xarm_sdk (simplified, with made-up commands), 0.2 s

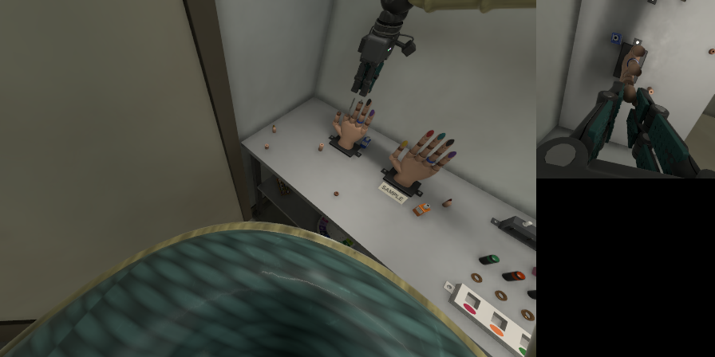R 783 -7 1016, 3 -1 -100, -94 35 -3, 17. Camera 115 28 1366, 51 23 -83, 41 -91 0
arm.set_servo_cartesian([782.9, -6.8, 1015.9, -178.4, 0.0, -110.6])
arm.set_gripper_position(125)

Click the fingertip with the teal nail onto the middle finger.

arm.set_servo_cartesian([784.5, -7.6, 1006.6, -178.3, -0.1, -110.4])
arm.set_gripper_position(0)
